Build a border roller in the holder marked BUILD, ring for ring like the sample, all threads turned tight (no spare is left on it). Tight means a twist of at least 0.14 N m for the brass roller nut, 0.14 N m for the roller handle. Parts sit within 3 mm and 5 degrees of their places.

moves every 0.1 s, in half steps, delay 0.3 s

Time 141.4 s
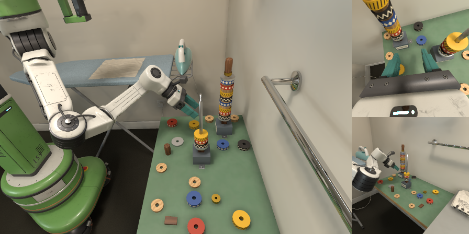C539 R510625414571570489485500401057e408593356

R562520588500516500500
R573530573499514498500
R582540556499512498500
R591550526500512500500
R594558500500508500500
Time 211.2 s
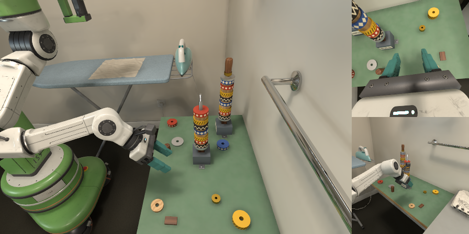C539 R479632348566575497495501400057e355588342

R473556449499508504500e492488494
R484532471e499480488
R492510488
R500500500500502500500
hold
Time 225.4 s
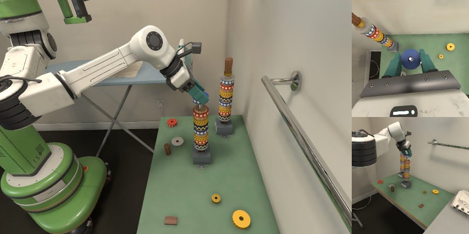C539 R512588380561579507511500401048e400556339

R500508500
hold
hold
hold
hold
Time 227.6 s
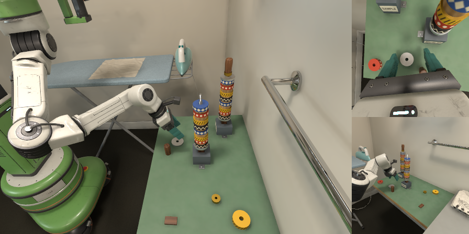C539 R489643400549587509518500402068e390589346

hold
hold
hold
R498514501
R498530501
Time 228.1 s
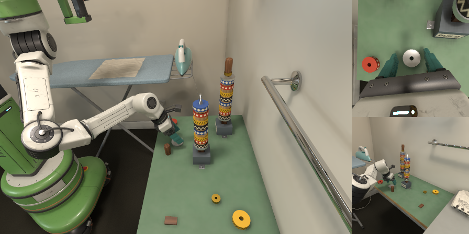C539 R487653404547588510520500402068e391594349

R498534501
R498528501501500502460e494516514
R498518501500500500460e497510511
R500508500500500500460e499504504
hold
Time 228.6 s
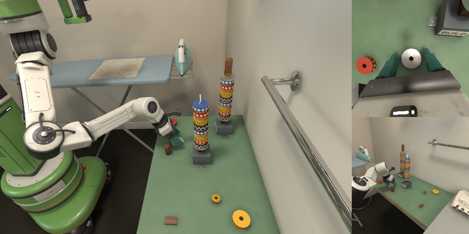C539 R487659404546588510520500402068e390596350

hold
R500500500500500500460
R500500500500500500460
R500500500500500500490
R500500500500500500490
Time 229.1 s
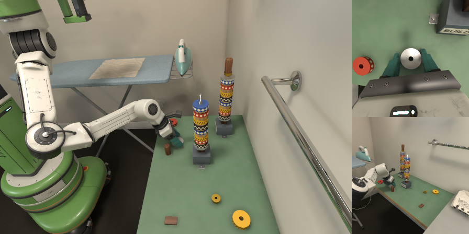C539 R487660404546588510520500402053e390598351

R500500500500500500490
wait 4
R500462500
R501422498
R506398492500502500500
R511392488e518446476
R515388485500504500500
R515388485
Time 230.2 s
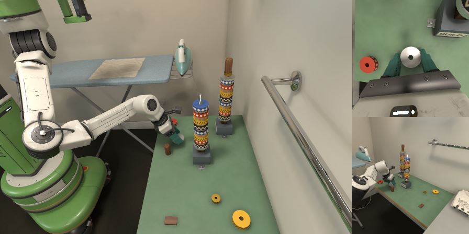C539 R487653404546588510520500402052e391594349

R516390483500504500500
R516390483
R516390483500504500500
R516388483
R518388482500504500500
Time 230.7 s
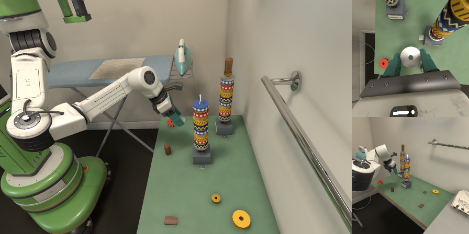C539 R491624400546588508517500401052e396577343

R518390482
R521394478500504500500
R527398471500504500500
R540418459
R550444448500502500500
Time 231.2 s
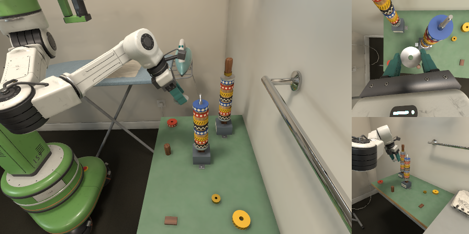C539 R495595396547588507514500401052e401558340

R555474443
R551494446
R535516463
R517530481
R505536495
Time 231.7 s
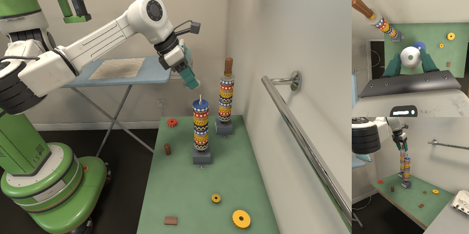C539 R506576385546588506512501401052e406546341

R500532500
R498520501e498504499
R500508500e498498499
hold
hold
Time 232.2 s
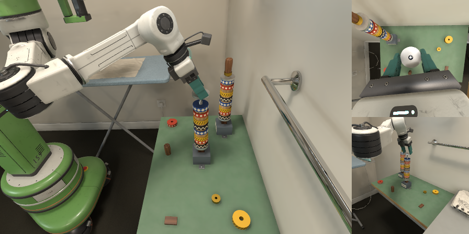C539 R511583379547588506512500401052e407551342

hold
R499502502
R499506502
R499516502
R498524501
R500526500
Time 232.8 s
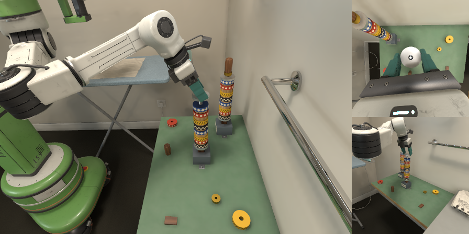C539 R511585380547588506512500401052e407551342

R500522500500502500517
R500514500
hold
hold
hold
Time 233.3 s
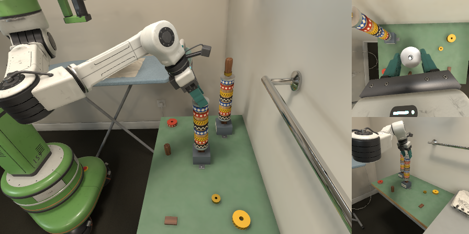C539 R511591380546588505511500401052e406554342

hold
hold
hold
hold
hold
hold
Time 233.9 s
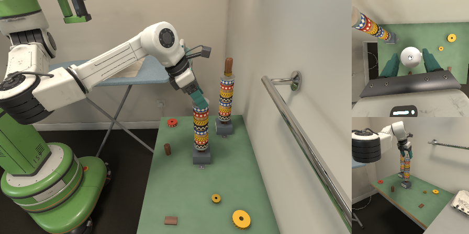C539 R511591380546588505511500401067e406555342

hold
R463498496
R428498489500500500474
R418512473501506502500
R428534460502512506500
R455560444501520510500e453522488
R488576435501524512500
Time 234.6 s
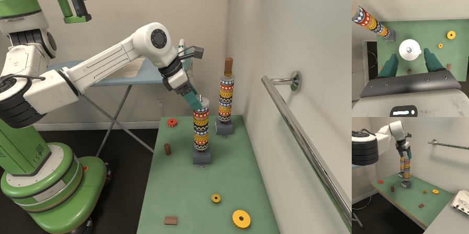C539 R506591379547588505511500401069e400556339

R508586433501524512500
R515586435501524510500
R522584438500522508500
R529584440500520508500
R536582442500518508500
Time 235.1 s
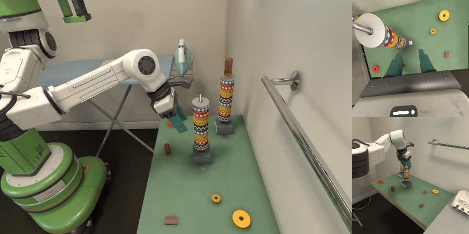C539 R495606364540592499493502400043e391563337

R542580444500518508500
R545580448502516506500
R547580447501516504500
R547580447499516504500
R548576449500514506500
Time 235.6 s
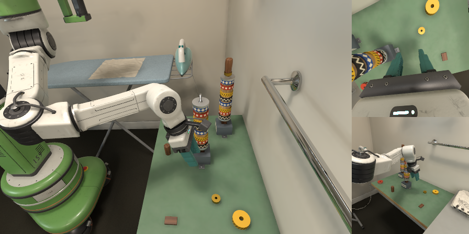C539 R503629348531595493475501403043e399571342

R542568457500512506500
R534554465499510502500
R519530480500506500500
R509508493
hold
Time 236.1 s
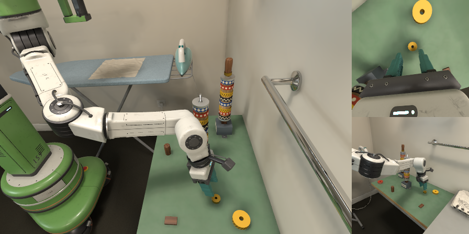C539 R515650335524597491462500407043e417577354

hold
hold
R500514500
R502530499
R502536499
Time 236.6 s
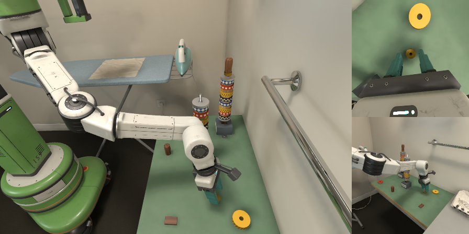C539 R517654332524597490460500408043e422578358

R500528500498500501460e509506510
R499516502498500501460
R500506500500500500460
hold
hold
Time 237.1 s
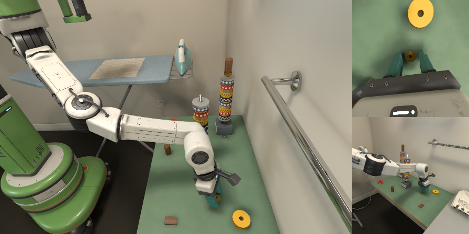C539 R518659332524597490460500408043e424581361

R500498500500500500462
hold
hold
hold
R500500500
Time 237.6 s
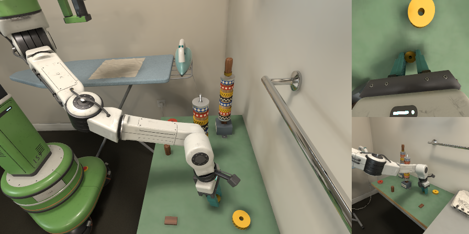C539 R518661332524597490460500408029e424581362

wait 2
R499464502500498500500
R500426506500496500500
R498400513500490500500
R496398524500484500500
R496396530500478500500e475448463
R494398537500474500500e482446468
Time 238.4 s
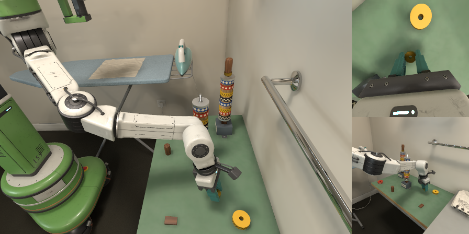C539 R518651333524597490462500407029e422578358

R493398541502474501500e485450475
R494398539502474501500e488448480
R494398539500472500500e489446482
R495398541500472500500e494446487
R495398541500474500500e500448492
